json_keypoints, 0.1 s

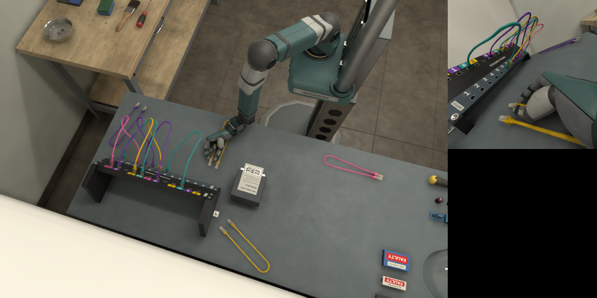R 376 524 849, -7 93 -35, 100 8 0, 1, tips 16 35 124, 16 58 125, 7 45 63. Base. Camera 125 932 2090, 16 -35 -93, -95 -30 -5
{"arm": {"points": [384.1, 412.4, 891.6, 365.0, 523.6, 849.4, 386.0, 525.2, 849.4], "thumb": [15.8, 35.3, 123.6], "index": [15.9, 57.7, 124.8], "middle": [6.5, 44.8, 62.8]}, "base": [0.0, 0.0, 0.000]}

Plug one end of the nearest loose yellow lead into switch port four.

{"arm": {"points": [384.6, 413.6, 898.4, 365.7, 524.8, 856.2, 385.6, 526.4, 856.2], "thumb": [16.0, 49.2, 118.6], "index": [17.9, 45.3, 120.5], "middle": [6.5, 44.7, 63.6]}, "base": [0.1, 0.0, 0.001]}
